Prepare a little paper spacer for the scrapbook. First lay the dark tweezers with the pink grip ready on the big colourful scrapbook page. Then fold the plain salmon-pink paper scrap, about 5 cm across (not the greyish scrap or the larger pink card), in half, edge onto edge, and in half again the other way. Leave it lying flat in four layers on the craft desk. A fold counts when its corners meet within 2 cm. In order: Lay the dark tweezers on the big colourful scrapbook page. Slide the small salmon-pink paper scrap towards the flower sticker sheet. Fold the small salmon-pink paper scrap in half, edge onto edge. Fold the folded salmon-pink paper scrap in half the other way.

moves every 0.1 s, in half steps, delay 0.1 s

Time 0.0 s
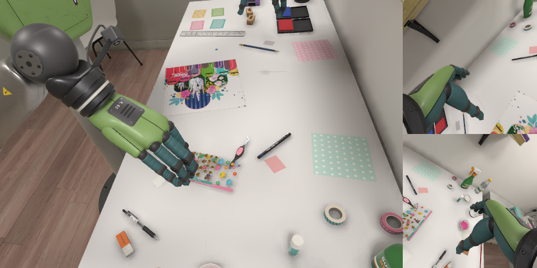C548 R469587316499600500593500462096t515488623i521606624m504606625r487607622l472604602e372579318 L530586445500600500407500538096t515512623i521394624m504394625r487393622l472396602e470582517

hold
Lm500502500
Li498500500m500519499r500511501l500502501
Li496500500m500544485r500542494l502524507
Li495500500m502555462r502564467l506554496
Lm502542456r503552448l507562468
Li498500500m502519468r502525456l504539454
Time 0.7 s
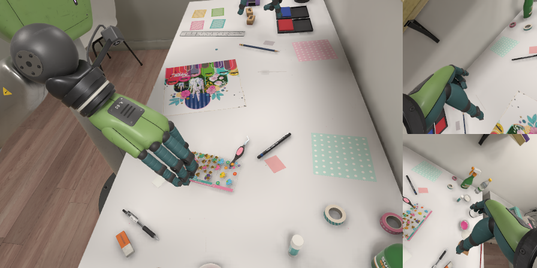C548 R469587316499600500593500462096t515488623i521606624m504606625r487607622l472604602e372579318 L530586445500600500407500538076t515512623i517395624m505447600r488449604l476436606e470582517

Ll502512463
Lm500501494r500500495l500499483
Lm500500495r500499495l501499494
Rt507504501i500503499m500501500 Lr500500498l500500498
Rt537527501i501509496m500509499r500504499 Lr500500498
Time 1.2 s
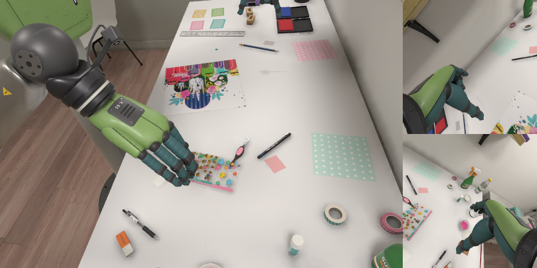C548 R469587316499600500593500462096t515488623i521606624m504606625r487607622l472604602e372579318 L530586445500600500407500538072t515512623i516395624m506457575r490460568l479461560e470582517

Rt558557487i503525486m500522495r499513495l497504497 Lr500500498
Rt551582467i505531479m500539482r497528485l494509493 Lr500500498
Rt511588453i505530475m500536479r495531480l490516486 Lr500499499
Rt486563463i503515485l491516485
Ri501504496m501508493r498509492l494508492
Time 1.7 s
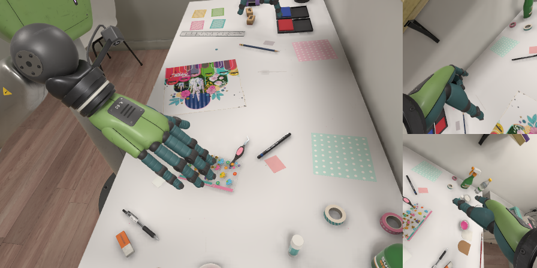C548 R469587316499600500593500462047t575582588i526639602m504648607r484637605l465614595e372579318 L530586445500600500407500538072t515512623i516395624m506457574r490460566l478461560e470582517

Rt488510495i501502498m501499501l497503497
Rt495497506i501493506m500468519r501487510l499499500
Rt491489513i502481515m500414514r503444521l502475513
Rt484483515i502472519m501394471r506404494l512433505
Rt477483512i502480513m501424444r507412454l517422471
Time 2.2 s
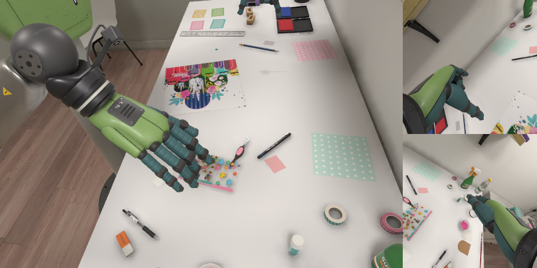C548 R469587316499600500593500462001t554594586i528628611m504592625r485607620l463604601e372579318 L530586445500600500407500538072t515512623i516395624m506457574r490460567l478461560e470582517

Rt482487508i500487506r503452439l511448450
Rt490494502i500494502r501490460l507484461
Rt497497499m500500493l503501484
Rt500498500m500501495r500501496l501501495
R501510504499498498500t500498500 L496510485500502500500t500494501i500505501
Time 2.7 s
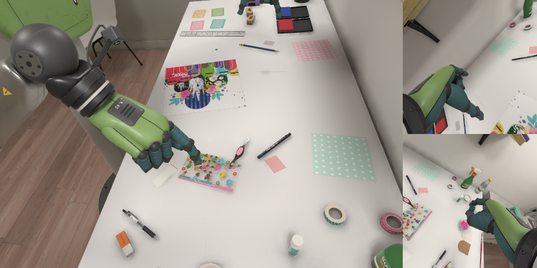C548 R469587316499600500593500462000t533579594i529610621m505539567r490537560l478537557e372579318 L530586445500600500407500538072t515512623i516395624m506457574r490460567l478461560e470582517

R502528509500492497500t500499500 L489526463500504500500t500489501i500511501
R503544513501488494500 L482540441500504500500t500489501i500511501
R502552516499486493500 L478548429500506500500t500489500i499512496
R505556519499486493500 L475554423500506500500t500489494i499513487
R504562522498484491500 L474556421500506500500t500488487i501514483
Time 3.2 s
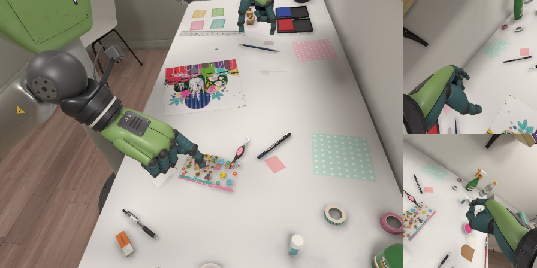C548 R470597319504600499596496471000t533578594i529610621m505540564r490538559l478537555e368583320 L526595431500600500409500542049t515498624i515411623m506457574r490460567l478461560e470587510

R504564522498482491500 L474554421500508500500t500489483i501511487
R504566522498482491500 L473556420500508500500t501491487i502510494
R505564519501484492500 L476556420500506500500t501489493i500503498
R503564520501484492500 L476554420499506498500t500497498i500505500
R504566522498482491500 L475554418497508500500t500495499
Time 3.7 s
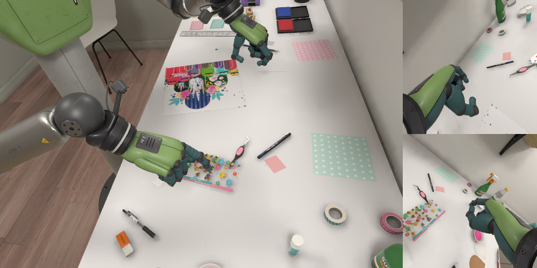C548 R472614325511599500598489486000t533578594i529610621m505540564r490538559l478537555e361591324 L519610410500600501412500547023t516480607i516427607m506457574r490460567l478461560e468595495

R504566522498482491500 L475556418498508501500t500498500i500503500
R504564522500482490500 L476556420500506500500
R505564519500484490500 L474554421499506498500t500501500i500502499r500500499l501500499
R505564519499484493500 L475556423499508498500t500498499i500504499m500500498r500500497l501500498
R504562522499484493500 L477560424500506500500t500501500i500501500m500500501r500500499l501500500
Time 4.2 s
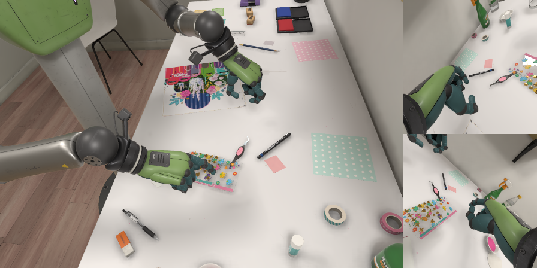C548 R473632331519598502598481503000t533578594i529610621m505540564r490538559l478537555e356596328 L512625388500600500415500553020t516478606i517430607m506457574r490460566l479461560e464600480

R503558520499484493500 L482566431500504500500t501499500i500498500m500500501r500500501
R504550518499486493500 L487570444l500500501
R504542512499488493500 L491566459499502498500
R503536510501490494500 L495556471
R501524507500494497500 L496536482
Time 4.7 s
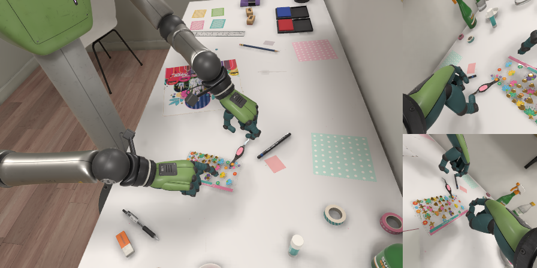C548 R474646335525597504596475516000t533578594i529610621m505540564r490538559l478537555e356598331 L509643372500600500417500556019t517477606i517429607m506457574r490460566l479461560e459603467

R501510504 L499514493
hold
hold
R500502500 L500502500
R500522500 L498520491500502500500
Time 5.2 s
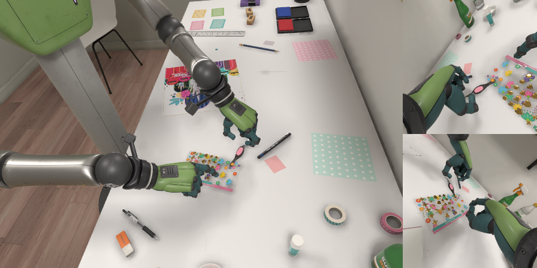C548 R474648336525597505595474517000t533578594i529610621m505540564r490538559l478537555e356598331 L508646371500600500417500556019t517477606i517429607m506457574r490460566l479461560e457603465

R500544500 L496540482e499498488
R500548500 L497544487500502500500e499500488
R500536500 L499536496
R500520500 L499520498
hold
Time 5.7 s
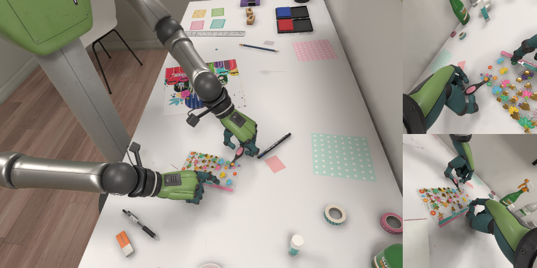C548 R474657336525597505595474517000t533578594i529610621m505540564r490538559l478537555e357600333 L508655369500600500418500557019t517477606i517429607m506457574r490460566l479461560e457603462

L500500500
hold
hold
hold
R500502500 L500502500
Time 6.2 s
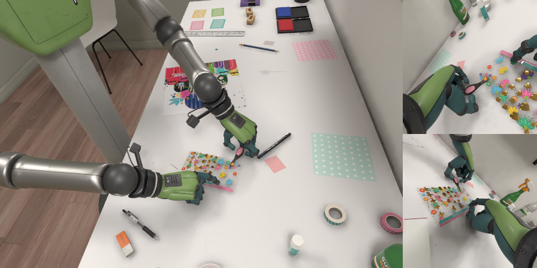C548 R474658336525597505595474517000t533578594i529610621m505540564r490538559l478537555e357600334 L508656368500600500418500557019t517477606i517429607m506457574r490460566l479461560e456604462

hold
R501502502 L500504500
R503502500
L500502500t500497500i500502500
R500502500 Lt500495500i500504500
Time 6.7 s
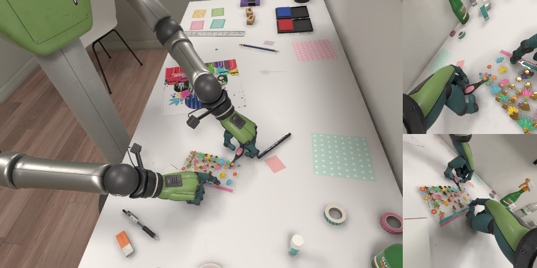C548 R475658336525597505595474517000t533578594i529610621m505540564r490538559l478537555e358600334 L508656368500600500418500557019t517477606i517429607m506457574r490460566l479461560e456604462

R500504500 Li500504500
Li500504500
R501502502 Li500504500
R501502502i500499501 Lt500499500i500504500
Lt500498500i500505500
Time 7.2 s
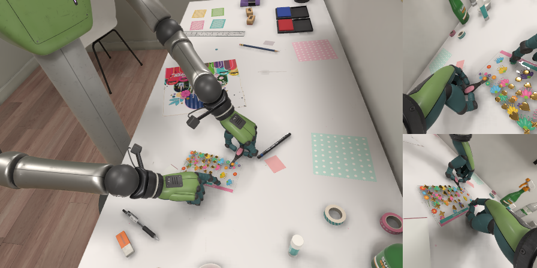C548 R475659336526597505595474517000t533578594i529610621m505540564r490538559l478537555e358600334 L508656368500600500418500557011t517472606i517435607m506457574r490460566l479461560e456604462

Lt500497500i500505500
R500502500 Lt500497500i500505500
Lt500497500i500505500
L500502500t500500499i500501499r500500499
Ri499499500 L500504500t501498498i501503497m500500497r500500497l500499498
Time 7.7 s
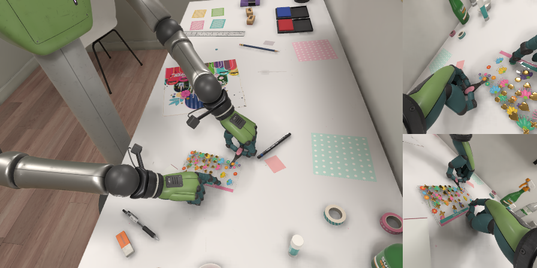C548 R475659336526597505595474517000t533578594i529610621m505540564r490538559l478537555e358600334 L508656368500600500418500557006t517469607i518439608m506457574r490460566l479461560e456604462

R502504499 Ll501500497
Lt501496499i501504499m500500497r500500497
R500502500 Lm500500497r500500497l500500498
Ri500499501 L500504500m500500497r500500497l500500498
Lt500498499m500500497l500499498
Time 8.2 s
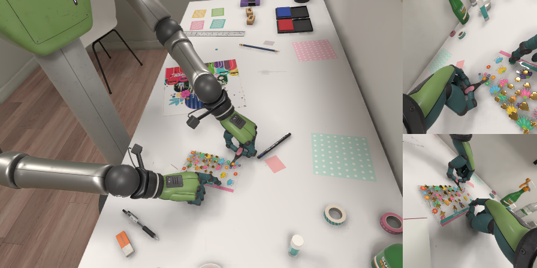C548 R475659336526596505595474517000t533578594i528610621m505540564r490538559l478537555e358600334 L508656368500600500418500557005t518468606i519439608m506457570r490460562l479461556e456604462

L500504500
Ri500498501 Lm500499498r500499499l500499498
hold
Ri501498500
Ri501499500
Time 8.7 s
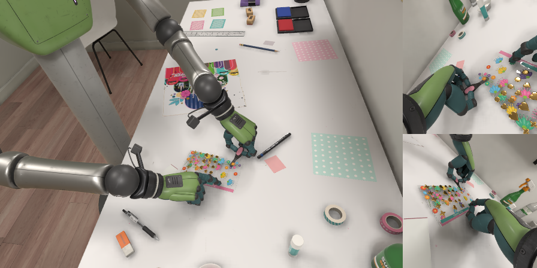C548 R475659336526596505595474517000t533578594i528611621m505540564r490538559l478537555e358600334 L508656368500600500418500557006t518468606i518439608m506456567r490459560l478460554e456604462

Ri501498500
Ri500498501 L500502503
Ri500497501 L501500514
L505498529
L508492547
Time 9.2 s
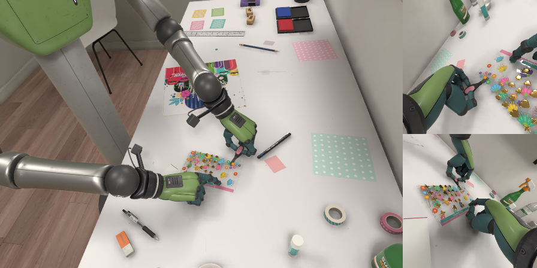C548 R475659336526597505595474517000t533578594i529611621m505540564r490538559l478537555e358600334 L508656370500600500418500557005t518468606i518439608m506456567r490459560l478460554e456604463

L513484559
L513464559t499498499i500505498m500500499r500499499
L511452553t499497498m500500498r500499498l500499499
L505464532
Ri500497501 Li501505497m500500498r500499498l500499498
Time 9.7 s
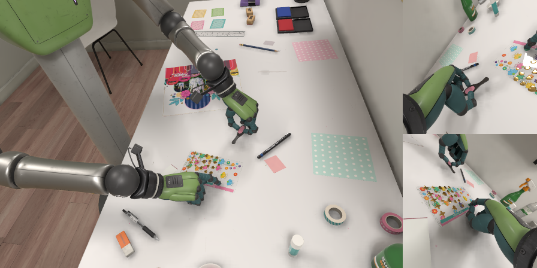C548 R475659336526597505595474517000t533578594i529610621m505540564r490538559l478537555e358600334 L511648384501600500418501557005t518468606i518440608m506456565r490458559l478459553e458604477

hold
hold
R503484500 L489496529t500497498m500499499r499499498
R510466503 L477490561
R532464508500502500500i500500501 L469486587
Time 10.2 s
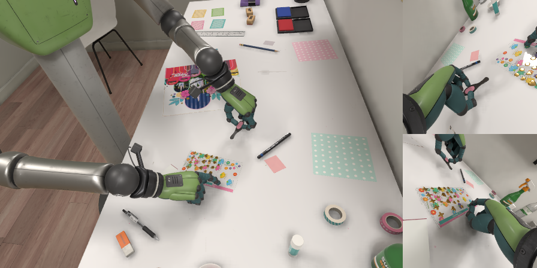C548 R475657336525597505595474517000t533578594i529608622m505540564r490538559l478537555e358600334 L509647389500600500418500557005t518468606i518440608m506455564r490457556l478458551e458604480

R553478512500504500500i500502500 L465486595e486492602
R566490517500504500500i500502499 L463488602
R569496520500506500500 L463492602
R572496520500506500500 L462502601
R570496519500506500500 L463510599
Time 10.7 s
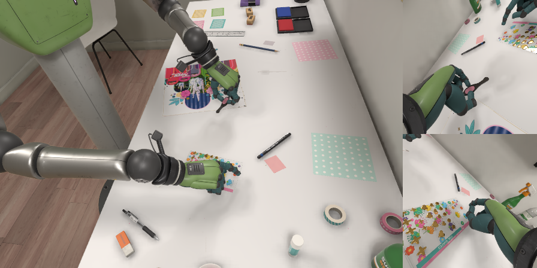C548 R491653340525597504596474513000t533578594i529609621m505540564r490538559l478537555e371600338 L499644415501600500418501557005t518468606i518440608m506455563r489457556l478458551e452602508

R566498517 L462516601500500503500
R561500516497504500500 L464520597
R551500514497504500500 L470530582
R540498512500504500500 L477538561
R531498507 L486540534
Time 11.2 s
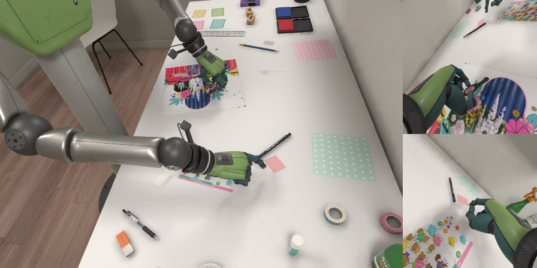C548 R507652345525597502596475510000t533578594i529610621m505540564r490538559l478537555e388596345 L490650440500600500418500557006t518468606i518440608m506455563r489457556l478458551e443591533

R522500506 L497536512
R512500503 L500524500
hold
Lt500498499i501504498
Lm500501501r500501501l501500501
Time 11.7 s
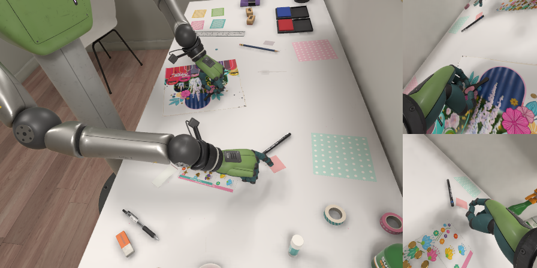C548 R511652346525597502596474509000t533578594i529610621m505540564r490538559l478537555e393594348 L489655442500600500418500557006t518468606i518440607m506455563r489457556l478458551e440590536

L500500500
hold
Lm500500502r500500502l500501501
hold
Lt499499499i500503499
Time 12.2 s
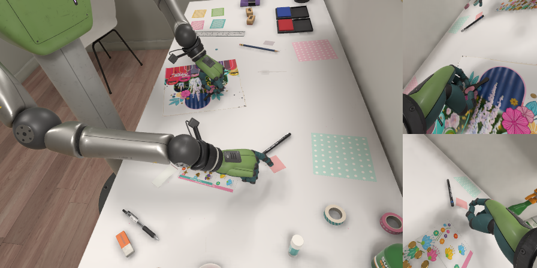C548 R511652346525597502596474509000t533578594i529610621m505540564r490538559l478537555e393594348 L489655442500600500418500558005t518468606i518440607m506456565r490458558l478459552e440590536

Lt500499500i500501500m500500499r500500499
Lt500501500i500499500l500499499
hold
Lt500502500i500498500
Lt500503500i500497500
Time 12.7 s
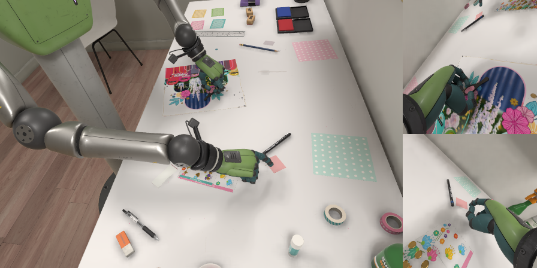C548 R511652346525597502596474509000t533578594i529610621m505540564r490538559l478537555e393594348 L489655442500600500418500557006t518469606i518439607m506455565r490458558l478458552e440590536

Lt500503500i500496500
hold
R501500502 Li499497500
R506504505 L500498500t499506501i498493500m500501504r500500502l501502502
R511508511 L502496499t499511501i498488500m500500506r500500504l501501503
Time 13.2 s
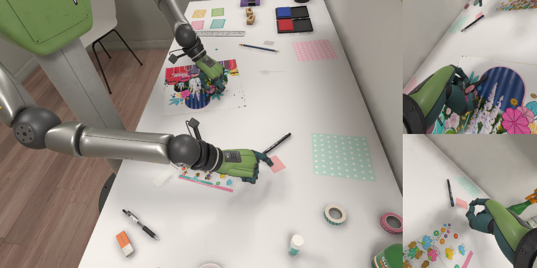C548 R511652346525597502596474509000t533578594i529610621m505540564r490538559l478537555e393594348 L489655442500600500418500557012t518472606i518434607m506456565r490458557l478458552e440590536

R513510513 L503494500t498512503i498488502m500500506r500501504l501502506
R513510513 L501492502t499509501m500500506r500500504
R514510515 L500492500r500500502l500501504
R514510515 L500490500r500500502
R511512511 L500482500m500500501r500500502
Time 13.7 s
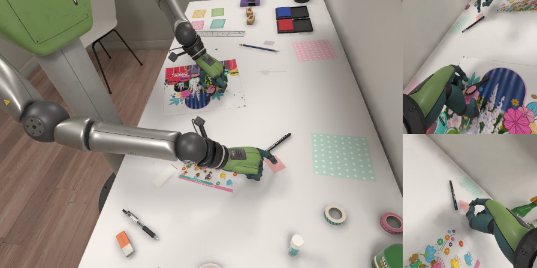C548 R514655349525597502596474509000t533578594i529610621m505540564r490538559l478537555e398592351 L489654442500600500418500557032t516486608i516421609m506456573r490458563l478461558e440590536

R510514510 L499476498l501500501
R506518508 L500470500r500501501
R504516505 L500462500r500501501
R501514502 L500460500
R500510500 L500464500r500501501
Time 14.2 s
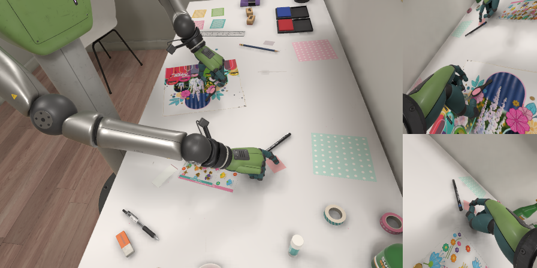C548 R516658351526597502596474509000t533578594i529610621m505540564r490538559l478537555e402591355 L489645442500600500418500557032t516486608i516421609m506456574r490459565l479461559e442587538

R500510500 L500478500
hold
hold
R497506500i499497502
hold
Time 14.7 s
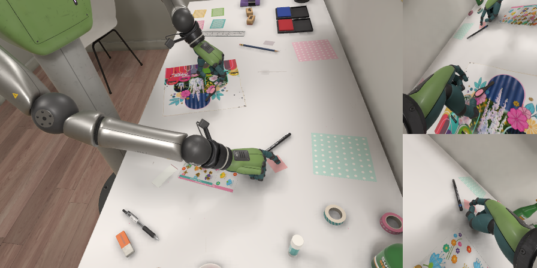C548 R517659351527596502596473509000t533578594i529612620m505540564r490538559l478537555e402591356 L489642442500600500418500557032t516486608i516421609m506456574r490460566l479461560e444585538

Ri499496502 Li500499500
Ri499495502 Lt508495503i500494502m500500504
Ri499494502 Lt534478503i501474505m499495525r500502510l500501503
Lt550457493i504457502m497457550r497481544l498496523
Ri499494502 Lt545440477i509447488m498404533r493432551l490467543
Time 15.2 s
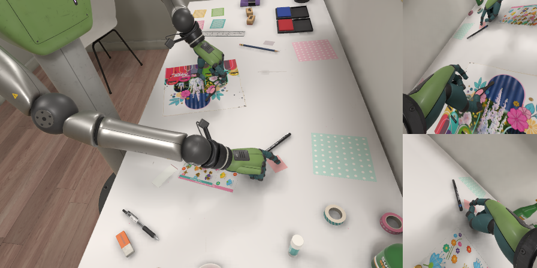C548 R517659351527596502596473509000t533578594i529612621m505540564r490538559l478537555e402591355 L489642442500600500418500557030t537475613i516405614m506456590r490462572l479462562e444585538

Ri500493503 Lt516435466i509464485m498398502r493399522l483424528
Lt493448468i507481486m502431477r496417492l483421502
Lt487471479i504494494m501485490r499460481l489456489
Lt489489493i502500500m501503502r500490492
Lt493505510i502509509m501541520r500513509l500504503
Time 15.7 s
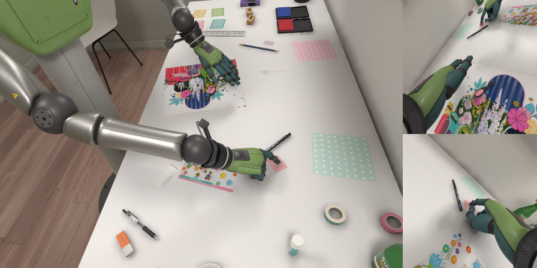C548 R517659351527596502596473509000t533578594i529611621m505540564r490538559l478537555e402591356 L489642442500600500418500557028t562398572i526358598m504353608r483361603l462384591e444585538

Lt490514518i502522518m501589503r504567516l504534513
Lt482520519i502526519m501599459r507599483l513571495
Lt479518512i501519512m501566442r507582449l516572464
Ri499493502 Lt482511505i501509505r504537441l506542453
Lt491505500i500506503l505510466
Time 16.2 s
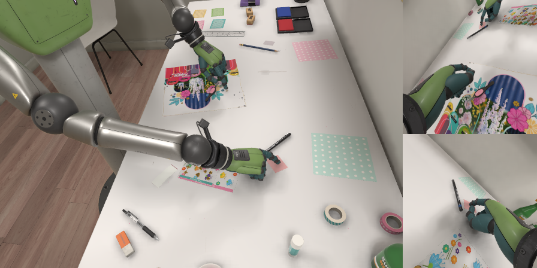C548 R517659351527596502596473509000t533578594i529611621m505540564r490538559l478537555e402591355 L489642442500600500418500557000t539418594i529386619m505460575r490463579l473462577e444585538

Lt497503501i500504502m500500493l503499488
Ri499492502 L502500499m500499495r500499497l501499496
R494506492500502503500e497496490 L513500477497508500500t500502501
R489504483i499492502 L528502448496516498500t500501500
R484504469500504503500i499492502 L539502427494520495500
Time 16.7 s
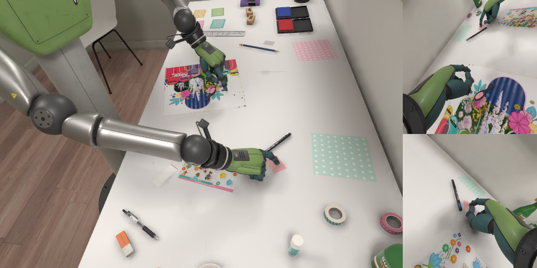C548 R516659351527596502596473508000t533578594i529609621m505540564r490538559l478537555e402591355 L491642439500600499420501561000t533422595i529390621m506460564r490462559l478462555e445586537

R478504462500506503500i499494502 L545502412492524493500
R475504458500508503500i499496502 L547502408491526495500
R473506455500508503500 L550502405491526495500
R470506458500510503500 L550502408491526495500
R468506459500512503500i499497501 L549502406491526495500
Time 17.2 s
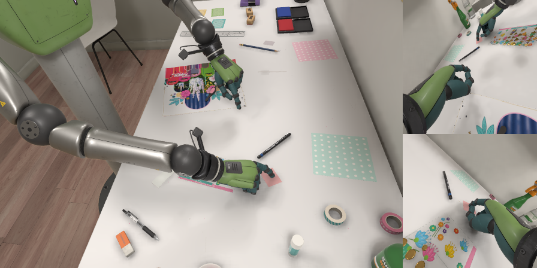C548 R511658341527596501596473503000t533578594i529607622m505540564r490538559l478537555e396592349 L504642415504600491437509577000t533422594i529390621m506460564r490462559l478462555e456593520

R467506460500512503500 L549502406491526495500
R466506463500512503500i499498501 L550504405491528495500
R473506468500510503500 L552504407491528492500
R479504476500508503500i498498501 L550502408491526492500
R486500485 L549504406491526495500
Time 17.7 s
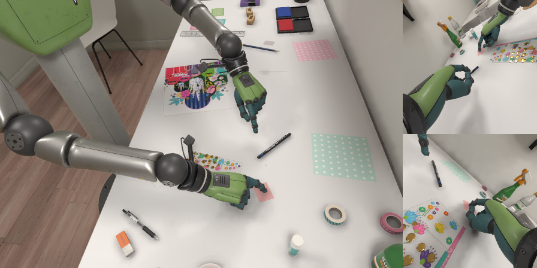C548 R504658332527596498596473493000t533578594i529609622m505540564r490538559l478537555e388596345 L517643389506598483459518589000t533422594i529390621m506460564r490462559l478462555e469593498

R492496493i499498501 L548504405491524495500
R491488492498492501500 L538512402494520495500
R486482485500482500500 L522524402495516496500
R482484481500474500500i501502499 L504534408496510498500
R479492476501468502500i501503499 L492538418498504497500
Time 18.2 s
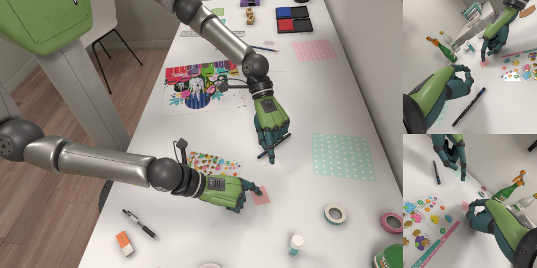C548 R500656329526597500597474500000t533578594i528607623m505540564r490538559l478537555e384595341 L527647362505597475477525594000t533422594i529390621m506460564r490462559l478462555e475589469

R477498477501468502500 L487536437
R481498479502472499500 L489528453
R489500489502482499500 L495514474
R498498497 L498506491
hold
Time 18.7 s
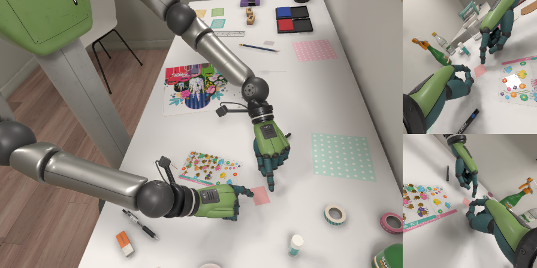C548 R496655324525597506594474522000t533578594i529610622m505540564r490538559l478537555e385591335 L524654349505597475478526594000t533422594i529390621m506460564r490462559l478462555e470586448

R500500500
hold
R497508502500502500500 L497508500
R495516504500506500500 L494518495500498500500
R495520504500506500500 L492522496
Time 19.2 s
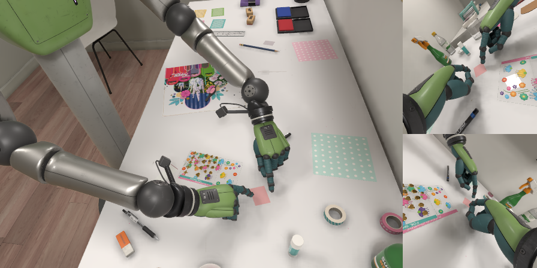C548 R496656324525597506594475521000t533578594i529610622m505540564r490538559l478537555e385591336 L524655349506597475478526594000t533422594i529390621m506460564r490462559l478462555e470587447

R497518502500504500500 L495520496500498500500
R498512501 L498514501
R500506500500502500500
Ri500499500
hold
